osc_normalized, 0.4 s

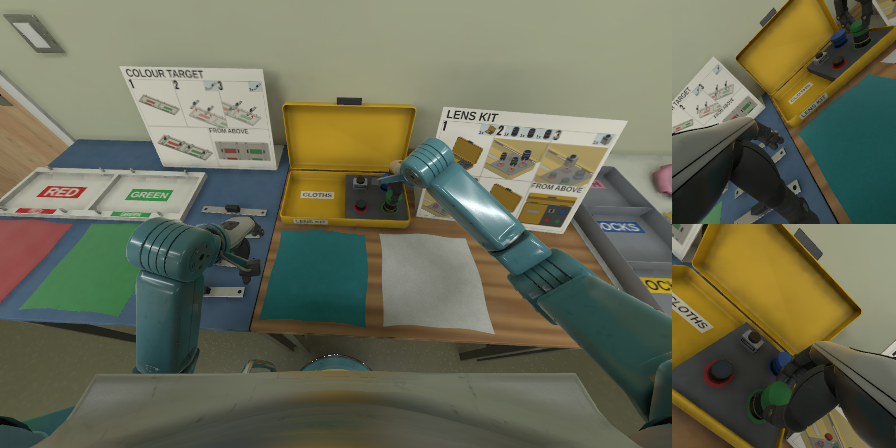R 565 -158 94, 0 0 -100, 100 -9 0, 35, tips 16 21 124, 22 69 125, 3 72 125. L 370 184 112, -4 0 -100, -100 0 4, 96, tips 15 12 123, 21 -106 124, 4 -106 125. Base. Head 0 55. Camera 139 0 556, 57 0 -82, 0 -100 0

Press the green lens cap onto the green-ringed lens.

[0.002, 0.001, -0.054, 0.000, 0.000, 0.000, 0.58, 0.000, 0.000, 0.000, 0.000, 0.000, 0.000, 0.000, 0.000, 0.000, 0.000, 0.000, 0.000, 0.000, 0.000, 0.000, -1.00, 0.000, 0.000, 0.000, 0.000, 0.000, 0.000, 0.000, 0.000, 0.000, 0.000, 0.000, 0.000, 0.000, 0.000]
